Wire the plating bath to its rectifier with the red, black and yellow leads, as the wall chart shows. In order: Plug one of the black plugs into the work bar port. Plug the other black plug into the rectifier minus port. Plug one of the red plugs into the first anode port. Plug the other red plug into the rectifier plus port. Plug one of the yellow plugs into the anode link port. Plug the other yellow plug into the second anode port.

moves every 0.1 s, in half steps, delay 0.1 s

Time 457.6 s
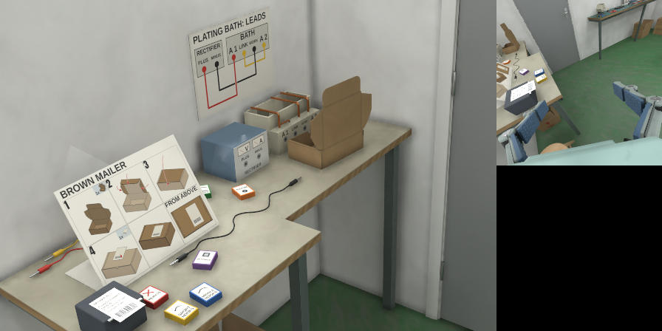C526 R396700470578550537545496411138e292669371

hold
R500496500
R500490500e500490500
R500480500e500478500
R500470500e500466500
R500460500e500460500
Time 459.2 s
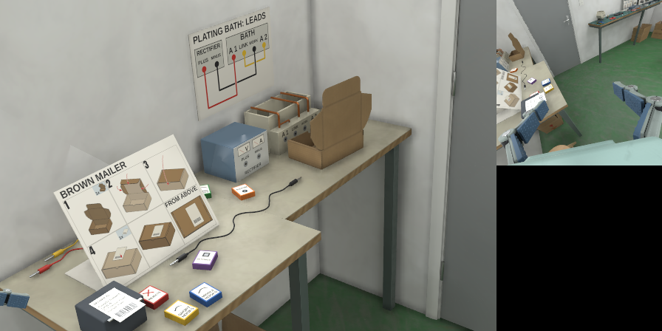C526 R396673470578550537545496411138e293644371

R500460500e500462500
R500462500e500462500
R500462500e500462500
R500464500e499462501
R500460500e499460501
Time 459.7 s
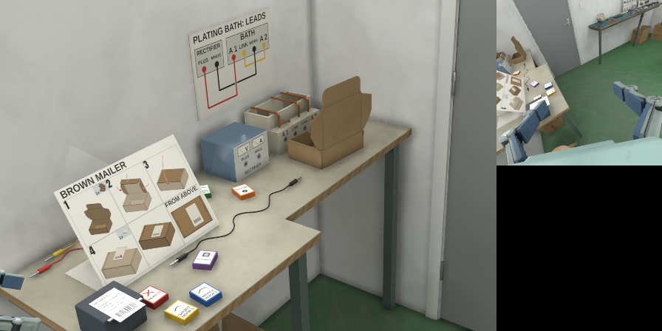C526 R396662470578550537545496411138e293634371

R500460500e500458500
R500458500e500458500
R500458500e500458500
R500460500e500458500
R500466500e499460501
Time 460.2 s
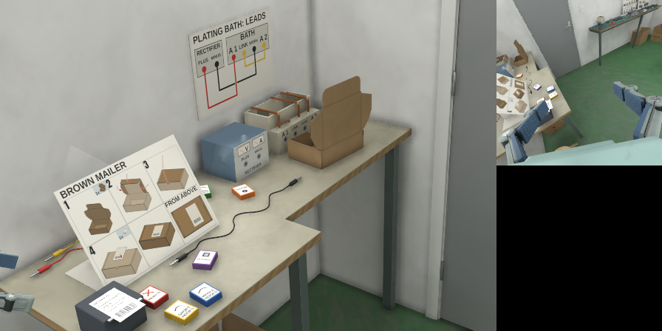C526 R396650470578550537545496411138e293620371

R500474500e499468501
R500486500e499482501
hold
hold
hold
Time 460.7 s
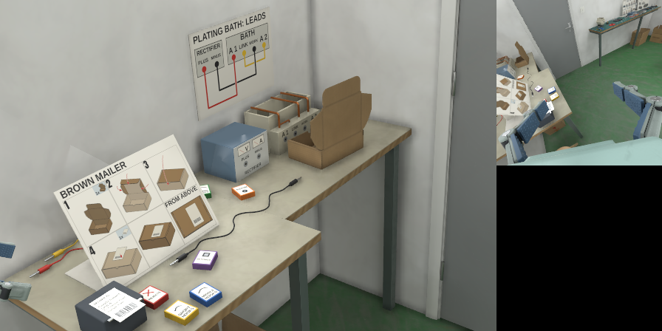C526 R396647470578550537545496411138e292616371

hold
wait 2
B501499500
B502497500
B504495501
B505494501
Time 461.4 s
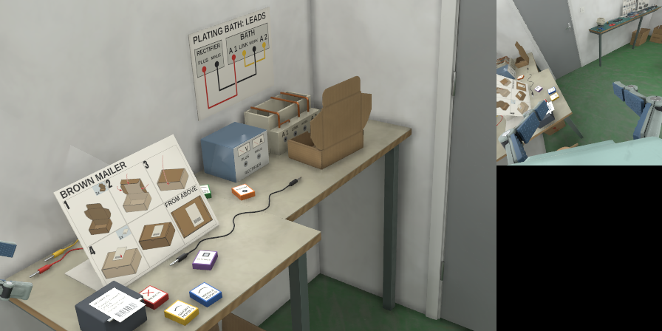C526 R397647471578550537545496411138e294616372

B506493501
B508491502
B509489502
B510487502
B511486502
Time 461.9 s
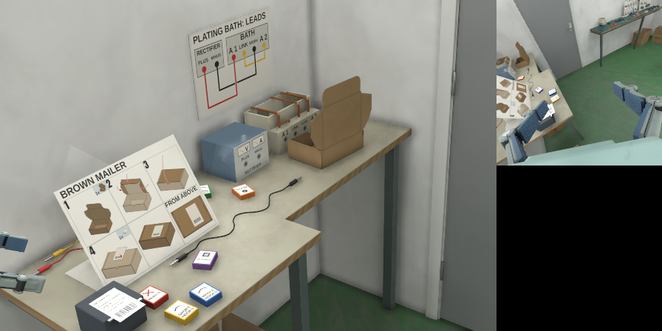C526 R402647475578550538546496411138e299616375

B513485503
B514484503
B515482503
B516480503
B517479503
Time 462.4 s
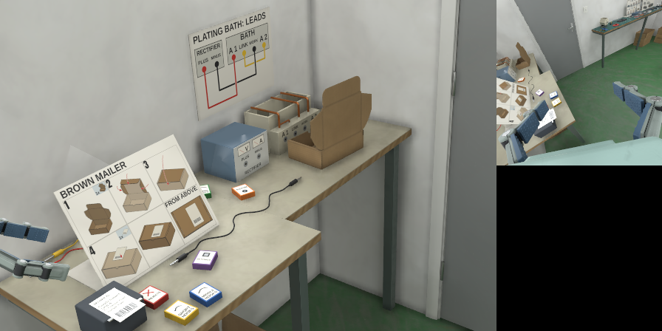C526 R410647483577550539547496412138e308616382

B519478504
B520476504
B521475504
B521474504
B522473505
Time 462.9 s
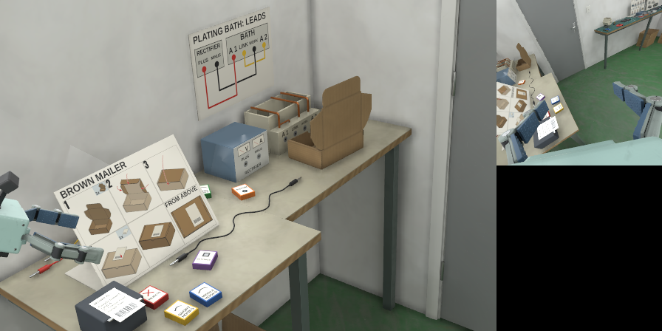C526 R422647494577550540548496412138e321616391

B524471505
B525471505
B525470505
R500500500 B526469505
B527467505
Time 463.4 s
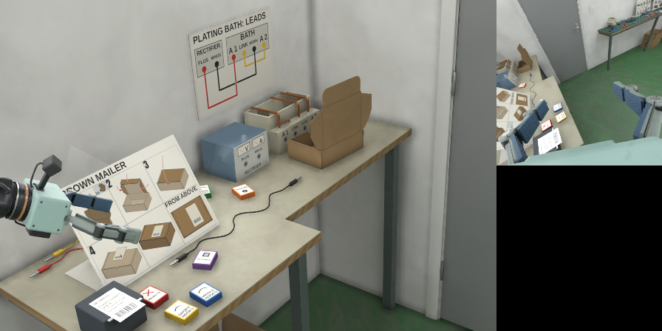C526 R436647507576550541550496413138e338616403

B528466506
B529465506
B530464506
B530464506
B530464506
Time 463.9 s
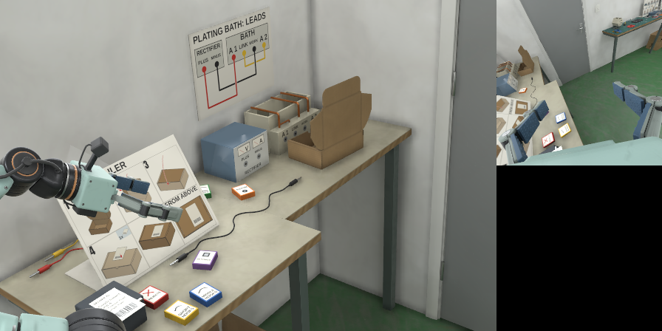C526 R453647524575550543552496415138e356616418

B531462506
B532461507
B533461507
B533461507
B533460506
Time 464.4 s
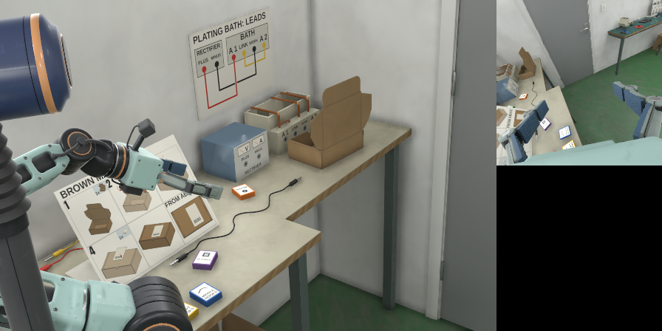C526 R468647541574550545554496416138e373616431

B533460506
B534460507
B534460507
B534460507
B534459507
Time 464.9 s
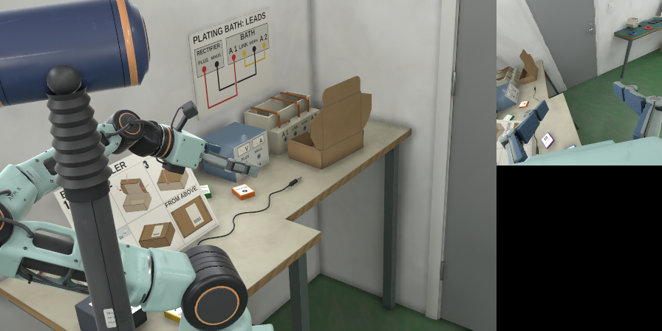C526 R488647563573550547556496417138e398616452

B534459507
B534458507
B534459507
B534459507
B534459507
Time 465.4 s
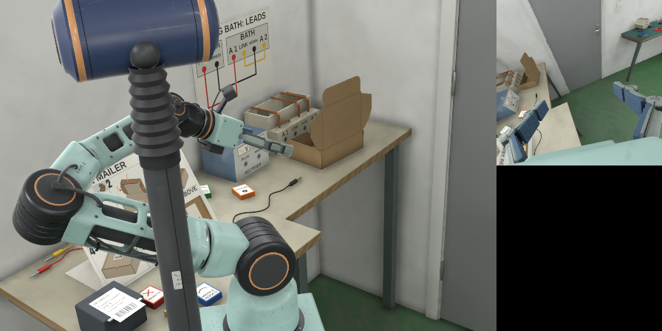C526 R506647583572550549558496419138e418616470

B534459506
B534460506
B534460507
B533460507
B532461507
